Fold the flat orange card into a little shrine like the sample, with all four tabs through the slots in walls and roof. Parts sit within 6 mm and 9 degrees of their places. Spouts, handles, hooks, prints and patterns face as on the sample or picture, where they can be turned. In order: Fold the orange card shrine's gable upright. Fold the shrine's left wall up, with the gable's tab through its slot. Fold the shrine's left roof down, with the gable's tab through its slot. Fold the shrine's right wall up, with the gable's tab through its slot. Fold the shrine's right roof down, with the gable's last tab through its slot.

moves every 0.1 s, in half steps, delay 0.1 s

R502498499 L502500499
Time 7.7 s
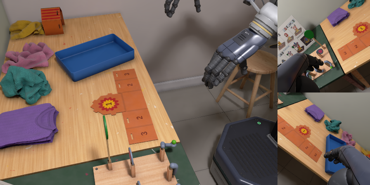C540 R544604488500600500404500472096t515488623i521606624m504606625r487607622l472604602e589595559 L560609394500600500596500528096t515512623i521394624m504394625r487393622l472396602e617607448

B504503501
B514509505
R501500494 B527517509
B538524512
B545529514
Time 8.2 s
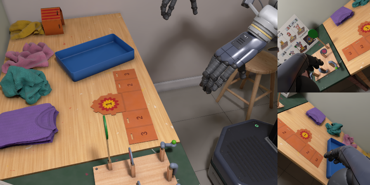C540 R538604479500600499405500470096t515488623i521606624m504606625r487607622l472604602e583595552 L556609386500600499595500530096t515512623i521394624m504394625r487393622l472396602e613607441

B546530514
B541527513
L509494506 B533522511
L510492508 B521514507
B508505503
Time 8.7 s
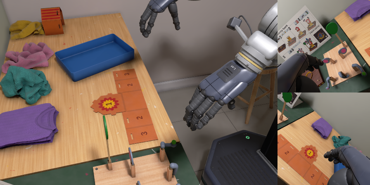C540 R520604451501600500406501465096t515488623i521606624m504606625r487607622l472604602e561595527 L542610358501600500594499535096t515512623i521394624m504394625r487393622l472396602e597607418

hold
hold
hold
hold
hold
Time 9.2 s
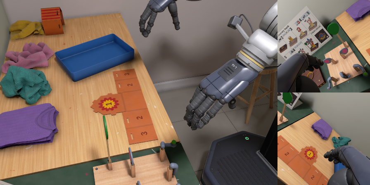C540 R520604452500600500406500465096t515488623i521606624m504606625r487607622l472604602e560595525 L542609359500600500594500535096t515512623i521394624m504394625r487393622l472396602e595607416

hold
hold
hold
hold
hold
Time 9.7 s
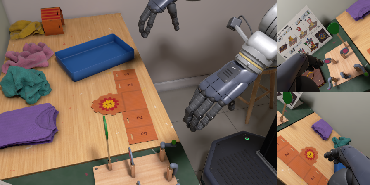C540 R519604451500600500406500465096t515488623i521606624m504606625r487607622l472604602e559595524 L542609358500600500594500535096t515512623i521394624m504394625r487393622l472396602e595607415

Ri499500500m500493500r500499500
Ri497500500m500467494r500480501l501492504
Ri495500500m501445473r501448487l503463506
Ri495500500m502450457r502438457l507439486
Rm502473461r502459447l506447460
